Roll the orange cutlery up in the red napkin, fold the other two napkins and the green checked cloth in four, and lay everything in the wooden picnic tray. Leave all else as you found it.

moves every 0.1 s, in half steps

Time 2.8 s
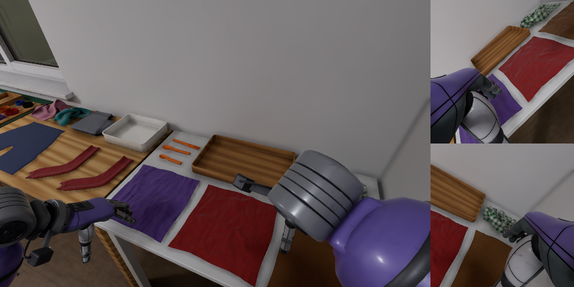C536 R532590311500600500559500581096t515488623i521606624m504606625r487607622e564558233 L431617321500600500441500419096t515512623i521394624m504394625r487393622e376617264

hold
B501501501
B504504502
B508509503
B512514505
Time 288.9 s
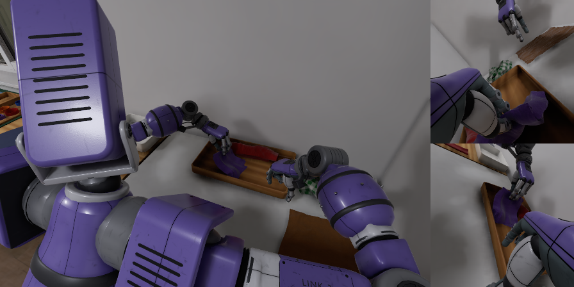C536 R543635369500600500450500586046t515505624i515588626m506543574r490541566e559594276 L501646431530594486415533541000t515464625i525450625m508449625r490457556e410610407

L480516509497500499500
L480514509
L482514508e486500502
L482514508
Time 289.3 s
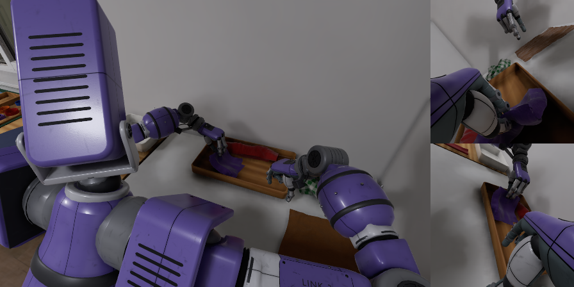C536 R543635369500600500450500586046t515505624i515588626m506543574r490541566e559594276 L497650433530594485415534541000t515464625i525450625m508449625r490457556e407611407

L482512508500498500500
L482512508
L482512508
L483512507
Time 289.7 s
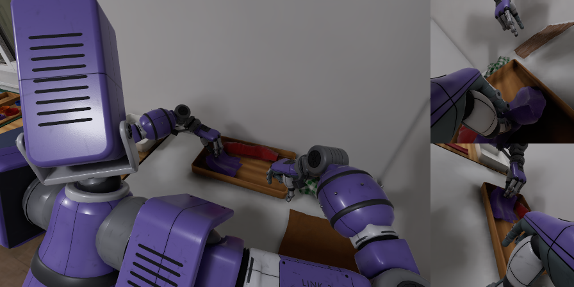C536 R543635369500600500450500586046t515505624i515588626m506543574r490541566e559594276 L493652435531594485415534540000t515464625i525450625m508449625r490457556e404612407

L483512507
L483512507500498500500
L483512507
L483512507
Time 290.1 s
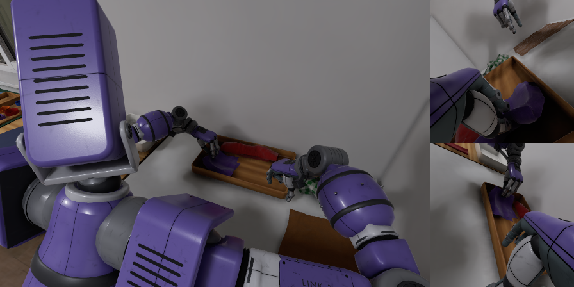C536 R543635369500600500450500586046t515505624i515588626m506543574r490541566e559594276 L490654436531594486415534539000t515464625i525450625m508449625r490457556e402613407

L483510507
L485508506
L489508505
L493506503
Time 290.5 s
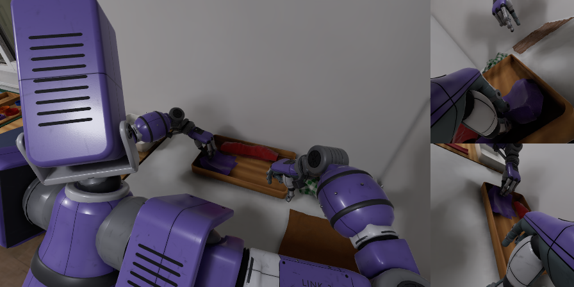C536 R543635369500600500450500586046t515505624i515588626m506543574r490541566e559594276 L486657438531594486415534539000t515464625i525450625m508449625r490457556e401614406

hold
L498500501
hold
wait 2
L500504500t502480492i496508496m497508495r500500501
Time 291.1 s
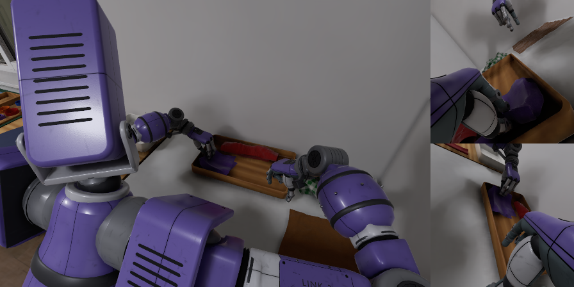C536 R543635369500600500450500586046t515505624i515588626m506543574r490541566e559594276 L486657438531594486415534539000t515464625i525450625m508449625r490457556e400614406

L498508501t501493497i499497500m498498499r500501504
L498508501t501508500i500485501m499485500r500500507
Lt501514500i501481501m500482500r500502509
L498502501t500515501i500483499m500484500
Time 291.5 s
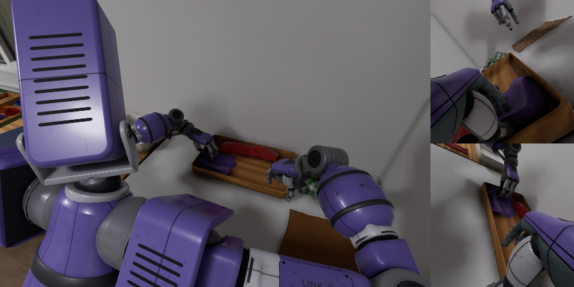C536 R543635369500600500450500586046t515505624i515588626m506543574r490541566e559594276 L486658438531594486415534539022t515471624i525434626m506433625r490459564e401615406

L498500501i499492499m500493500
L496500502t500506500
L496498502
L498492501t500504500
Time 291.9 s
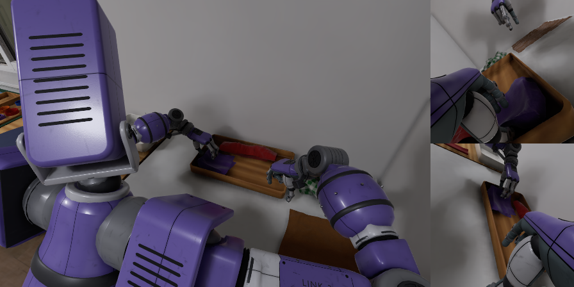C536 R543635369500600500450500586046t515505624i515588626m506543574r490541566e559594276 L485658438531594486414534539032t515476624i523429625m506429625r490460566e400615406

L500488500t500504500
hold
L500496500t500499500
hold
